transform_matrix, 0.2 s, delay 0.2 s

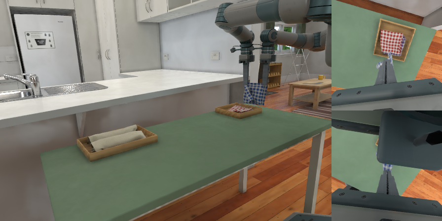R 530 -161 209, 2 1 -100, 38 -93 0, 2. L 630 -121 209, -2 -2 -100, 38 -92 1, 2. Base. Camera -260 1013 413, 82 -51 -25, -54 -84 -5
right matrix: 0.925 0.380 0.022 0.530 0.380 -0.925 0.006 -0.161 0.022 0.003 -1.000 0.209; gripper: 0.002
left matrix: 0.924 0.383 -0.018 0.630 0.382 -0.924 -0.016 -0.121 -0.023 0.007 -1.000 0.209; gripper: 0.002
base: 0.000 0.000 0.000

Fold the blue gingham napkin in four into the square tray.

right matrix: 0.804 0.593 0.039 0.588 0.593 -0.805 -0.007 -0.171 0.027 0.029 -0.999 0.213; gripper: 0.003
left matrix: 0.805 0.594 -0.002 0.675 0.593 -0.804 -0.039 -0.107 -0.025 0.030 -0.999 0.213
